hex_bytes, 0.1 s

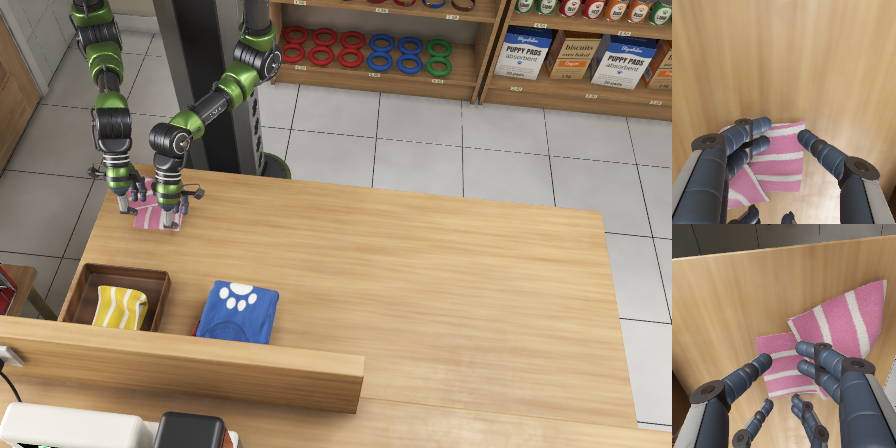R -470 1303 924, 9 100 -1, 10 1 100, 26, tips 0 -22 145, 12 21 146, -12 22 146. L -365 1326 901, -2 100 2, -16 2 -99, 29, tips 0 23 145, 12 -22 147, -12 -22 146. Base. Camera 1356, 3 83 56, 100 -4 0

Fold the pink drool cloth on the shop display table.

7F37E08297EF7F97F9C8B8008008008008008008008008007E78077FC8057C97E2C67800800800800800800800800800800800800
